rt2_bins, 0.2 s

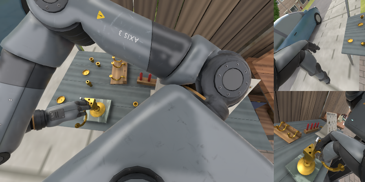R 347 79 173, 20 -29 -93, -44 -88 18, 7, tips 16 35 123, 25 59 125, 6 58 125, -14 43 56. L 346 498 409, 0 0 -100, -100 0 0, 96, tips 17 13 122, 29 -106 123, 6 -107 125, -18 -107 121. Base. Head -39 64. Camera 98 -38 590, 34 -27 -90, -63 -78 0

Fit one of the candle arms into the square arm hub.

0 128 128 129 128 128 128 213 128 123 128 129 133 128 128 134 128 128 127 131 128 128 128 128 128 128 0 128 128 128 128 128 128 128 128 128 128 128 128 128 128 128 128 128
